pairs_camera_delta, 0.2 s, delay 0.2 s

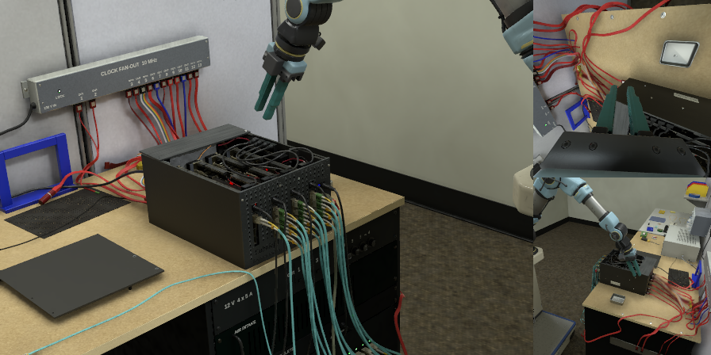R -4 -138 1794, -34 75 57, 60 64 -48, 18. Camera 720, -6 -93 -37

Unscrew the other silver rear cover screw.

position x=-7 y=-18 z=-22 rotation rx=-29.5 ry=+39.2 rz=+20.6
